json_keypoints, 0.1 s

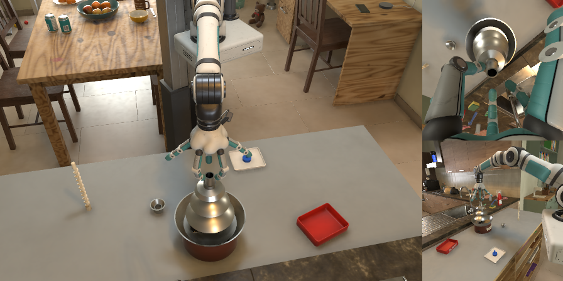R 688 -372 336, 6 -3 -100, 88 -48 6, 54, tips 0 -35 146, 112 -36 129, 21 28 146, -20 28 146, -113 -37 129. Base. Camera 1313 -745 1096, -64 38 -67, 52 85 0
{"arm": {"points": [681.4, -368.4, 455.9, 655.7, -354.6, 333.8, 720.5, -389.7, 338.5], "thumb": [0.0, -35.4, 146.1], "index": [112.5, -36.5, 129.1], "middle": [20.5, 28.2, 146.4], "ring": [-20.1, 28.0, 146.2], "little": [-112.5, -37.0, 129.4]}, "base": [0.0, 0.0, 0.000]}

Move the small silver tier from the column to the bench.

{"arm": {"points": [680.8, -368.0, 454.6, 655.6, -354.2, 332.4, 720.1, -389.2, 337.3], "thumb": [0.0, -35.5, 146.1], "index": [112.6, -36.3, 129.2], "middle": [19.9, 27.7, 146.3], "ring": [-19.6, 27.5, 146.1], "little": [-112.3, -36.7, 129.7]}}
